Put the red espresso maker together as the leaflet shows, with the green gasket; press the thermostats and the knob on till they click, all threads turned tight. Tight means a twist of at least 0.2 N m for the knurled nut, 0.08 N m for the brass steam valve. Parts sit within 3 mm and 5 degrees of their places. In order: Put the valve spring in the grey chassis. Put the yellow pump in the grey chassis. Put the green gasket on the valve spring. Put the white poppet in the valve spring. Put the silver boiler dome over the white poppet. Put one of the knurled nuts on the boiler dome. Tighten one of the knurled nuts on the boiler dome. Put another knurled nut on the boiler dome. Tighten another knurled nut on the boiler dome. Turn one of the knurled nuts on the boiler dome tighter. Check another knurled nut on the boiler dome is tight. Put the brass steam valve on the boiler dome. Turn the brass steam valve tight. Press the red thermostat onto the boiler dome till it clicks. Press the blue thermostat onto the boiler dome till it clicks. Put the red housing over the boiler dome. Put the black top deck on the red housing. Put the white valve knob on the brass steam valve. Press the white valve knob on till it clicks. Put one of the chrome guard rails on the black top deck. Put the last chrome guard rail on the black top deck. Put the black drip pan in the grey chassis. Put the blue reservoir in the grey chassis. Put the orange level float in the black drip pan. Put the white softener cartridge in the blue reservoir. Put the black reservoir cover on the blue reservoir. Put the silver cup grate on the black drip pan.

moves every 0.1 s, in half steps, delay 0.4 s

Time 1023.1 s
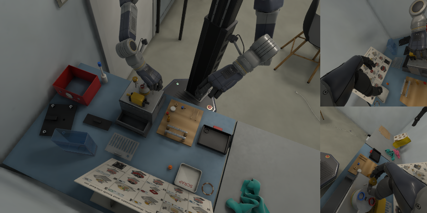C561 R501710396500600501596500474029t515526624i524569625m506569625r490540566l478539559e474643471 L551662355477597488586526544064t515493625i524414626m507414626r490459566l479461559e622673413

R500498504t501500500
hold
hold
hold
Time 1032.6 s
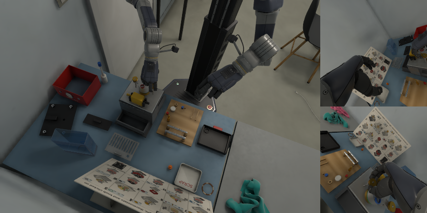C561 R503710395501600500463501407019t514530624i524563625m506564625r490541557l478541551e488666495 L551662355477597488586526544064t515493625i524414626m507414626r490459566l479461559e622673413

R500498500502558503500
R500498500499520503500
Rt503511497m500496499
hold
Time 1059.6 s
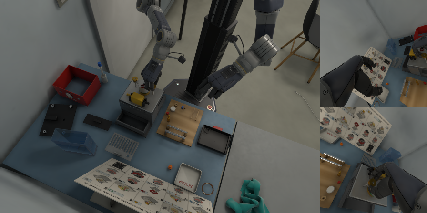C561 R502710395501600500441501419017t513530624i525561625m506563625r489543556l478542551e494669491 L551662355477597488586526544064t515493625i524414626m507414626r490459566l479461559e622673413

hold
R499498503
Rt497520492m499483492
R501498506500500500500t490509497i499488496m500486494
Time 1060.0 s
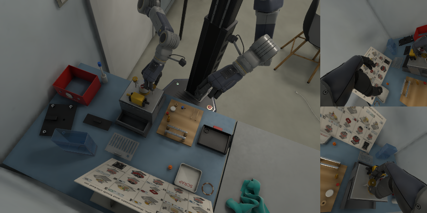C561 R503710395501600500431500427017t515530624i524561625m506563625r489543556l478542551e495669489 L551662355477597488586526544064t515493625i524414626m507414626r490459566l479461559e622673413

hold
Rt491508497m500488495
Rt491509496i498487495m499486494
Rt493509496
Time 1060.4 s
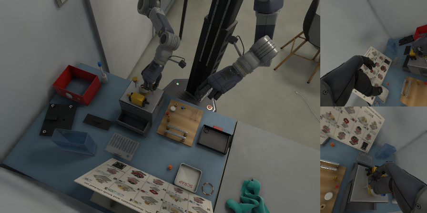C561 R502710393500600499431500428000t528551617i522556624m505558624r489543556l478542551e495669488 L551663354477597488586526544064t515493625i524414626m507414626r490459566l479461559e622673413

R504498511t492504499i498491496m499490495r500500501l501499501
R505498513502498499500t491489504i500502499m499501498r501497503l501498503
Rt490475506i501512501m500510500r500498506l501497506
Rt490472506i501513501m500511500r500498508l501498506
Rt488470507m501511501l500499505
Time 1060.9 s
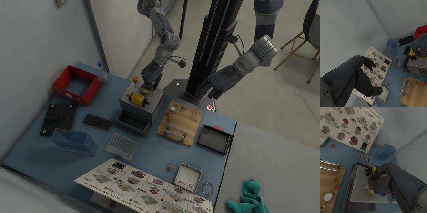C561 R502710393500600499430499428000t529551618i523556625m507557625r489543556l478542551e495669488 L551663355477597488586526544064t515493625i524414626m507414626r490459566l479461559e622673413

R502506515504498500500t486470506m500505501r500500504
R498504508502492499500t486483502i500501500m500501501
R499502503500486500500t496500500i500499500m500499500l501500501
R499500503500466500500t500507500
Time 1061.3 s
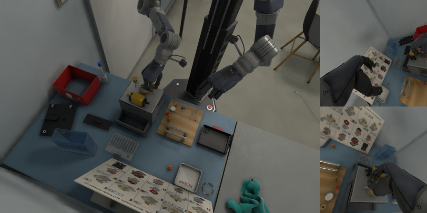C561 R503709394500600499431500428023t523531623i524569626m506568625r490540564l479539558e495669489 L552662355477596488586526544064t515493625i524414626m507414626r490459566l479461559e622673413

R501500502500442500500t503508500
R502498503500432500500t502505500e466488533
R501498506500432500500
R498498505497454499500
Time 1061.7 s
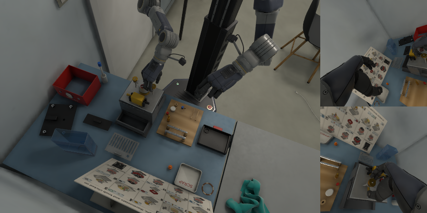C561 R502710395501600500442501419034t513520625i524569626m506569625r490540566l479539559e494670492 L551663355477597488586526544064t515493625i524414626m507414626r490459566l479461559e622673413

R499498503497482499500
R501498502
hold
Rt500503500i500497500m500498500
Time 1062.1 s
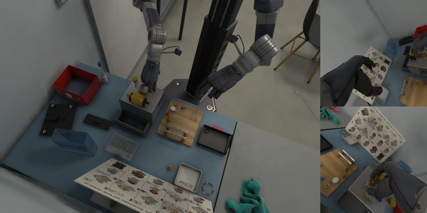C561 R502710395500600500483500401029t515525625i524569626m506569625r490540566l479539560e488667497 L551662355477597488586526544064t515493625i524414626m507414626r490459566l479461559e622673413

Rt500505500i500494500m500495500
Rt500505500
Rt500505500i500494500m500495500
Rt500501500i500498500m500499500
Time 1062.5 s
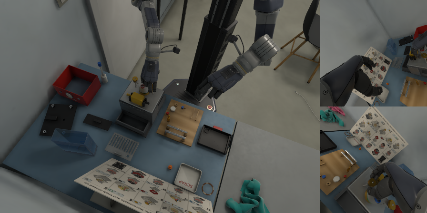C561 R502710395500600500485500401028t515525625i524568626m506569625r490540566l479539560e487667498 L551662355477597488586526544064t515493625i524414626m507414626r490459566l479461559e622673413

Rt501510497i499494498m500496498r500500499l500501499
R502500503502502499500t502521493i498489496m499491496r500500497l500500498
Rt503530488i497485494m499487494l501500497
Rm499487494r500500497l501500497
R499498503i498485494m500486494r500500497
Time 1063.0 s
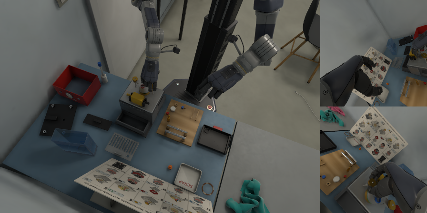C561 R502710395500600500485500401021t515528625i524564626m506565626r490540566l479539560e487667497 L551662355477597488586526544064t515493625i524414626m507414626r490459566l479461559e622673413

Rt505528489l500500498
Ri498485495r500500497l500500498
R499498503498502501500t504523492i497488496m499489496l500501498
R501498502498510501500t504520493i497490497m499490497r500501497l501501498
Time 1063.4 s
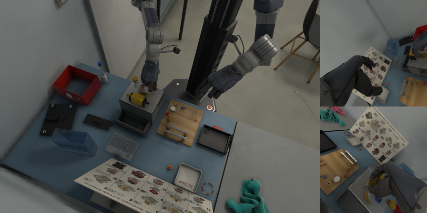C561 R503710395501600501484501401017t514531624i524562625m506564625r490540561l479539555e487667497 L551662355477597488586526544064t515493625i524414626m507414626r490459566l479461559e622673413

R501498502500520500500t504522492i497489496m499490496l500501498
R498498501500524500500t505525491i498487496m500488495r500501498l500501498
R498498501500524500500t505527489i498485495m500486494r500501498
R497498502500518500500t505529489m499485494l500501499
Rt505529488m499485493r500501499l500501499
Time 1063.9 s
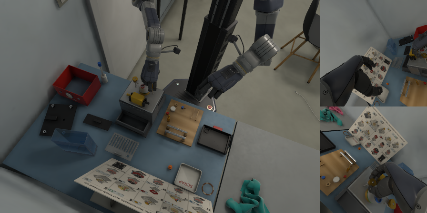C561 R503710395501600500479500402018t514531624i524562625m506564625r490541559l479540553e489668497 L551662355477597488586526544064t515493625i524414626m507414626r490459566l479461559e622673413

R498498504r499501499
hold
hold
hold
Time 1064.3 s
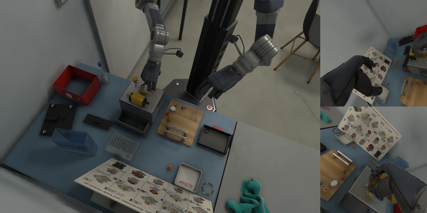C561 R503710395501600500465500406017t515531624i525560625m506564625r490542556l478541551e492669496 L551662355477597488586526544064t515493625i524414626m507414626r490459566l479461559e622673413

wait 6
R498498504500506500500e494496494
R497498502500514500500
R495498503501514502500
R496498505501514502500
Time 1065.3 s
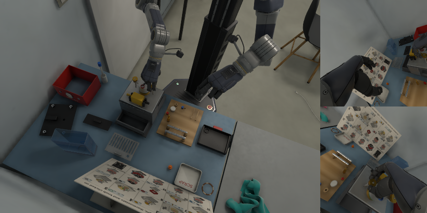C561 R503710395501600500465500406017t515531624i525560625m507564625r490542556l478542551e492669496 L551662355477597488586526544064t515493625i524414626m507414626r490459566l479461559e622673413

R495498503500520500500
R495498503500524500500
R496498505498516501500t508529488r500501500
hold
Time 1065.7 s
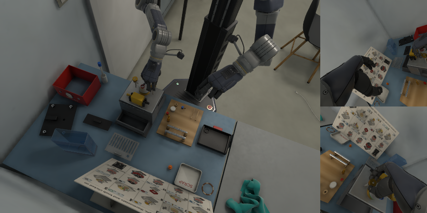C561 R503710395501600500457501410017t514531624i525560625m507564625r490542556l478542551e493669494 L551662355477596488586526544064t515493625i524414626m507414626r490459566l479461559e622673413

hold
hold
hold
R497498502500508500500
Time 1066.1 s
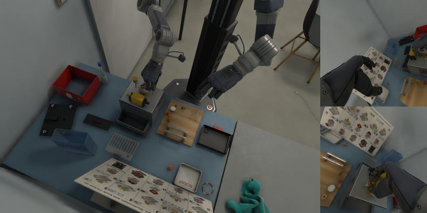C561 R503710395501600500446500416017t513531624i525561625m507564625r490543556l478542551e494670493 L551662355477597488586526544064t515493625i524414626m507414626r490459566l479461559e622673413

R497498502500514500500
R498498504501514502500t509529488i496486494
R498498504501514502500
R497498502500518500500
R497498502500522500500
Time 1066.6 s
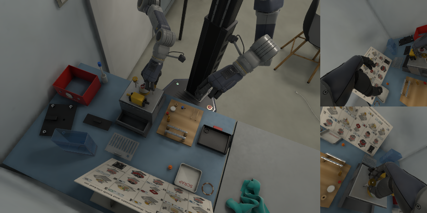C561 R503710395501600500443500418017t513531624i525561625m507564625r490543556l478542551e495670492 L551662355477597488586526544064t515493625i524414626m507414626r490459566l479461559e622673413

R498498504500516500500t511529488
hold
hold
Rt510523492i497489496m499489495
